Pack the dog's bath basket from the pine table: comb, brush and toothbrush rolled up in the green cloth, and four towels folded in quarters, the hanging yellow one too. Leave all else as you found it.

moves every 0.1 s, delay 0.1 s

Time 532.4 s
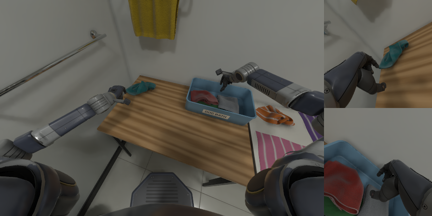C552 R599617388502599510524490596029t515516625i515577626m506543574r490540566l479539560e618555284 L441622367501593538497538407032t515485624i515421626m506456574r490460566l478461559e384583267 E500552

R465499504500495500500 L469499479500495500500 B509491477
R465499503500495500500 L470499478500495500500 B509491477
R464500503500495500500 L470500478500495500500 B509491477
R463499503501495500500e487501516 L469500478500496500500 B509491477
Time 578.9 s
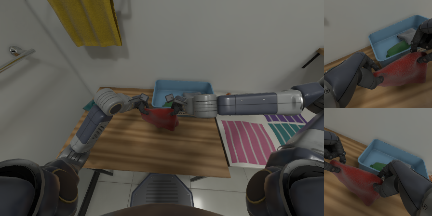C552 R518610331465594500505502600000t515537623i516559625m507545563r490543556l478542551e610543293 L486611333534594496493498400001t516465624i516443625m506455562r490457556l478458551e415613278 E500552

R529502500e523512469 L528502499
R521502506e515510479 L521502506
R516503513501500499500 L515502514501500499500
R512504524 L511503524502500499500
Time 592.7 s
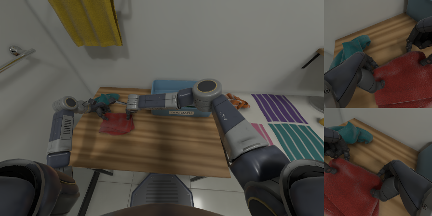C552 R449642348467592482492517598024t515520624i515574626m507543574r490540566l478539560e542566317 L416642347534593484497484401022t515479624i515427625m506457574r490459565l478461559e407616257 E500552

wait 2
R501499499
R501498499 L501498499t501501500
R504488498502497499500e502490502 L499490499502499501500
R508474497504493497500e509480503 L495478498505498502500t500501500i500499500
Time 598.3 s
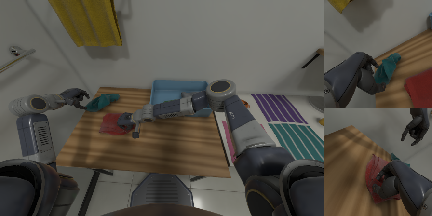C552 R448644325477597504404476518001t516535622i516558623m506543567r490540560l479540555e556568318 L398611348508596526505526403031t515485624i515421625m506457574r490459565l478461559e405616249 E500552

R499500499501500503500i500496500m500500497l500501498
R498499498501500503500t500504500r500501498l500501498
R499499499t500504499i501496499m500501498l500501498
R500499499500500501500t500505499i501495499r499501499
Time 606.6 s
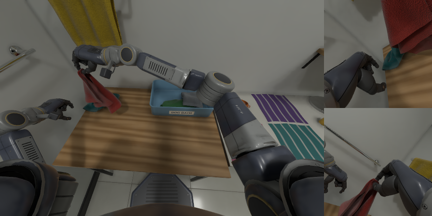C552 R421561349432572513429431513000t516538623i516556625m507545562r490543556l478542551e546559318 L382613333497596526511526404031t515485624i515421625m506457574r490459565l478461559e409619240 E500552

hold
hold
hold
hold
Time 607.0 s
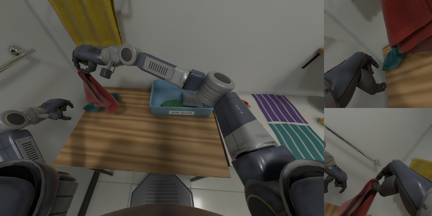C552 R421561349432572513429431513000t516538623i516556625m507545562r490543556l478542551e546559318 L382613333497596526511526404031t515485624i515421625m506457574r490459565l478461559e409619240 E500552

hold
hold
hold
hold
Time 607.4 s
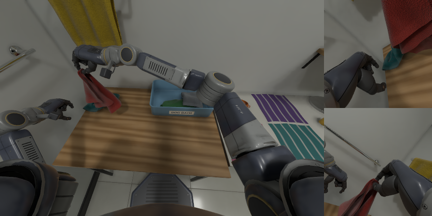C552 R421561349432572513429431513000t516538623i516556625m507545562r490543556l478542551e546559318 L382613333497596526511526404031t515485624i515421625m506457574r490459565l478461559e409619240 E500552

hold
hold
hold
hold
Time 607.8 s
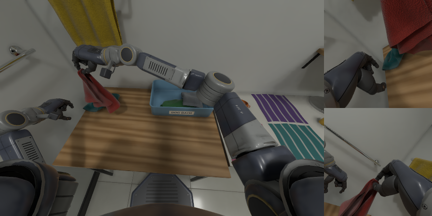C552 R421561349432572513429431513000t516538623i516556625m507545562r490543556l478542551e546559318 L382613333497596526511526404031t515485624i515421625m506457574r490459565l478461559e409619240 E500552

hold
hold
hold
hold
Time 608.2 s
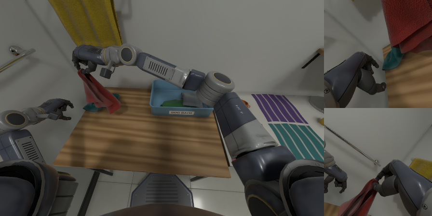C552 R421561349432572513429431513000t516538623i516556625m507545562r490543556l478542551e546559318 L382613333497596526511526404031t515485624i515421625m506457574r490459565l478461559e409619240 E500552

hold
hold
hold
hold
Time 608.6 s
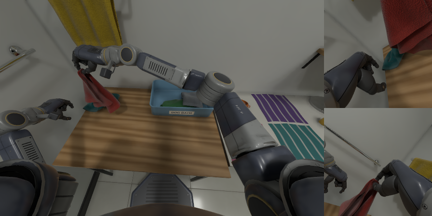C552 R421561349432572513429431513000t516538623i516556625m507545562r490543556l478542551e546559318 L382613333497596526511526404031t515485624i515421625m506457574r490459565l478461559e409619240 E500552

hold
hold
hold
hold
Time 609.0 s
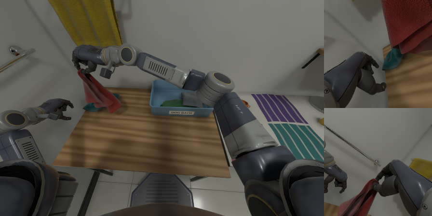C552 R421561349432572513429431513000t516538623i516556625m507545562r490543556l478542551e546559318 L382613333497596526511526404031t515485624i515421625m506457574r490459565l478461559e409619240 E500552

hold
hold
hold
hold
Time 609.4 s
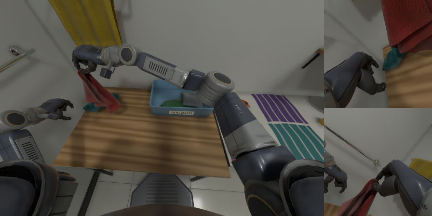C552 R421561349432572513429431513000t516538623i516556625m507545562r490543556l478542551e546559318 L382613333497596526511526404031t515485624i515421625m506457574r490459565l478461559e409619240 E500552

hold
hold
hold
hold
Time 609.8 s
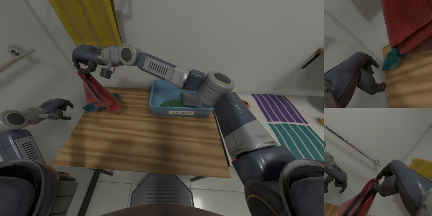C552 R421561349432572513429431513000t516538623i516556625m507545562r490543556l478542551e546559318 L382613333497596526511526404031t515485624i515421625m506457574r490459565l478461559e409619240 E500552

hold
hold
hold
hold
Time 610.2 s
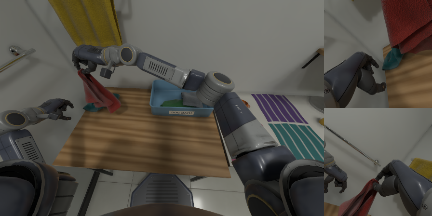C552 R421561349432572513429431513000t516538623i516556625m507545562r490543556l478542551e546559318 L382613333497596526511526404031t515485624i515421625m506457574r490459565l478461559e409619240 E500552

hold
hold
hold
hold
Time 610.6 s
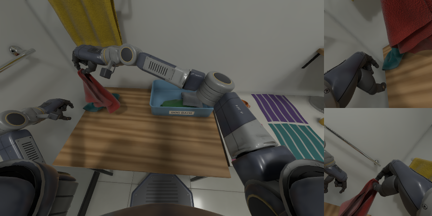C552 R421561349432572513429431513000t516538623i516556625m507545562r490543556l478542551e546559318 L382613333497596526511526404031t515485624i515421625m506457574r490459565l478461559e409619240 E500552

hold
hold
hold
hold
hold
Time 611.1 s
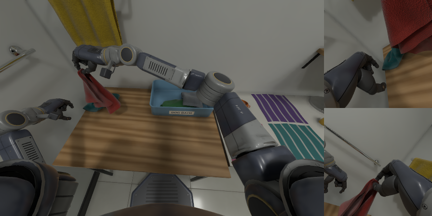C552 R421561349432572513429431513000t516538623i516556625m507545562r490543556l478542551e546559318 L382613333497596526511526404031t515485624i515421625m506457574r490459565l478461559e409619240 E500552

hold
hold
hold
hold
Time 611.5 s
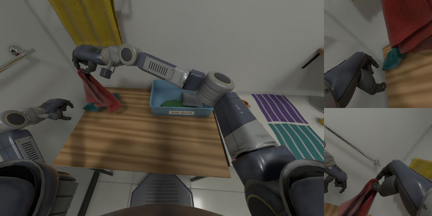C552 R421561349432572513429431513000t516538623i516556625m507545562r490543556l478542551e546559318 L382613333497596526511526404031t515485624i515421625m506457574r490459565l478461559e409619240 E500552

hold
hold
hold
hold
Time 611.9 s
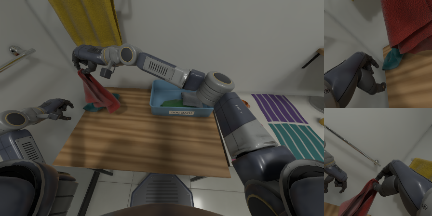C552 R421561349432572513429431513000t516538623i516556625m507545562r490543556l478542551e546559318 L382613333497596526511526404031t515485624i515421625m506457574r490459565l478461559e409619240 E500552

hold
hold
hold
hold
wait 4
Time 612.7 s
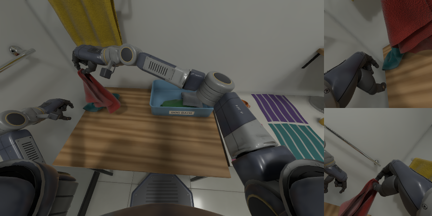C552 R421561349432572513429431513000t516538623i516556625m507545562r490543556l478542551e546559318 L382613333497596526511526404031t515485624i515421625m506457574r490459565l478461559e409619240 E500552

hold
hold
R500499498
R495504495
R491510492500500499500
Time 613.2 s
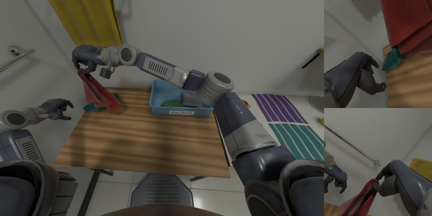C552 R420561349432572513429431513000t516538623i516556625m507545562r490543556l478542551e546559318 L382613333497596526511526404031t515485624i515421625m506457574r490459565l478461559e409619240 E500552

R491513490500500498500
R494512490
R498511490500500499500
R501511490499500498500
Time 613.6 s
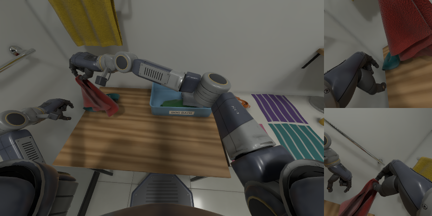C552 R416567345433573512428432513000t516538623i516556625m507545562r490543556l478542551e544560317 L382613333497596526511526404031t515485624i515421625m506457574r490459565l478461559e410619240 E500552

R505510490499500497500
R509508489500500496500e509487502
R516507489500500496500e515485502
R521507489499500496500e518486502
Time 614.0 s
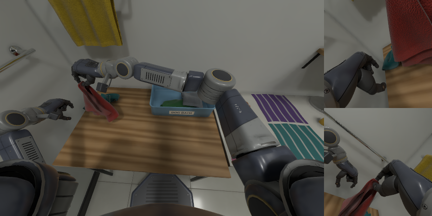C552 R419572341437577512424436514000t516538623i516556625m507545562r490543556l478542551e546557318 L382613333497596526511526404031t515485624i515421625m506457574r490459565l478461559e410619240 E500552

R523508489499500496500 Le498498499
R523510488499500495500
R522512488499500495500e516485499
R520512488499501495500e514481498
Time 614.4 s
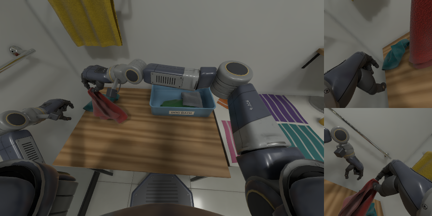C552 R428577336442581511420441515000t516538623i516556625m507545562r490543556l478542551e555551318 L382614333497597526511526404031t515485624i515421625m506457574r490459565l478461559e409619239 E500552

R521515488499501495500e514482497
R521516488499501496500
R521518488499501496500
R521519487499501495500e510487496
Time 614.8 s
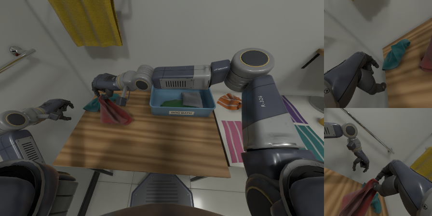C552 R437584332448585510417447517000t516538623i516556625m507545562r490543556l478542551e562542317 L382614333497596526511526404031t515485624i515421625m506457574r490459565l478461559e409619240 E500552

R521520486499501495500e513500498
R521521486499501495500e517517501
R521522486499501496500e517524502
R521521487499501496500e517518500
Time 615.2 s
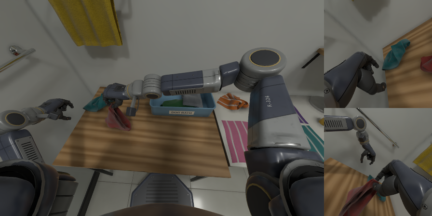C552 R447593327454588510414453519000t516538623i516556625m507545562r490543556l478542551e568541316 L382613333497596526511526404031t515485624i515421625m506457574r490459565l478461559e409619240 E500552

R521522487499500495500e515515499
R521522487499500495500e515514498
R521521487499501495500e514513497
R521520488499501495500e513513497 Le499500501
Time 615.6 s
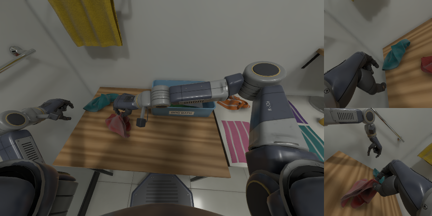C552 R456603322460591509411459521000t516538624i516555625m507545562r490543556l478542551e575550316 L382613333497596526511526404031t515485624i515421625m506457574r490459565l478461559e409619240 E500552

R520519488499501496500e513513497
R520519488499501496500e513512496 Le501498500
R521520487499501496500e513513495 Le498502500
R520519488499502496500e514513494
